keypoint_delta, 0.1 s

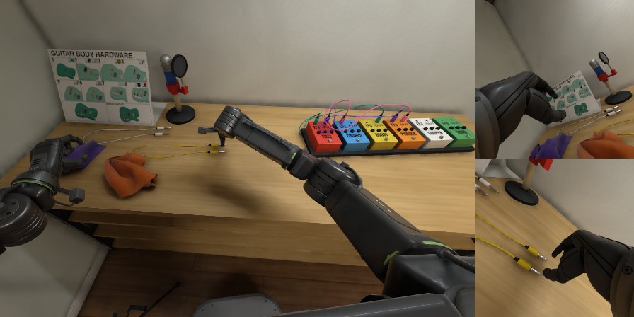R -56 490 515, -12 99 5, -1 -5 100, 15, tips 13 20 104, 13 59 105, 5 36 62, -8 34 55, -18 33 50. L -393 342 326, -3 63 78, 22 76 -61, 15, tips 13 -20 105, 13 -59 105, 6 -37 62, -8 -34 55, -18 -33 50. Base. Head -6 49. Camera 556, 0 76 65, 100 0 0

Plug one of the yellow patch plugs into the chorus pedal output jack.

R499515501502499504503500495i500500500m500500500r500500500l500500500 L500500500t500500500i500499500m500500500r500500500l500500500 B500500500 E499500
